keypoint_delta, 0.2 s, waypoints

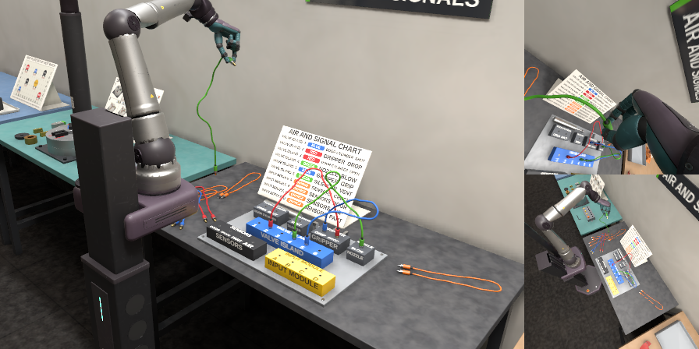R -101 343 1778, 21 94 -27, 80 0 60, 3, tips 16 34 124, 16 58 126, 6 45 62, -11 43 55, -22 42 51. Base. Camera 1726, 1 40 92, 100 -2 0

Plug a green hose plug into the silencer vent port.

R492521498507499503499499499t501516495i502484494m500500500r500501500l501500501
